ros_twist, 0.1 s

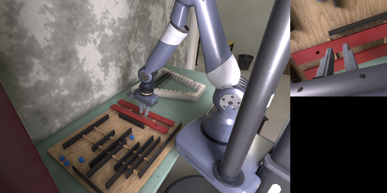R 385 154 105, 14 3 -99, 94 30 14, 20. Base. Camera -171 535 615, 70 -49 -53, -59 -81 -3

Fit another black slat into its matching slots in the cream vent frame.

twist: {linear: {x: -0.149, y: 0.187, z: 0.008}, angular: {x: -0.02, y: 0.15, z: -0.02}}
gripper: {position: 0.020}
cmd_vel: {linear: {x: 0.000, y: 0.000}, angular: {z: 0.00}}
